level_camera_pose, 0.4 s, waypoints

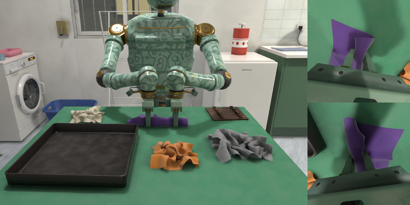R -28 462 970, -1 100 1, 1 -1 100, 28. L 94 461 966, 0 100 0, -2 0 -100, 29. Base. Camera 479, 0 36 93, 100 1 0
R493616492499600501501499600028 L523615492500600500498500400029 B500500500

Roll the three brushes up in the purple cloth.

R493616492499600501501499600024 L524616492500600500499500400026
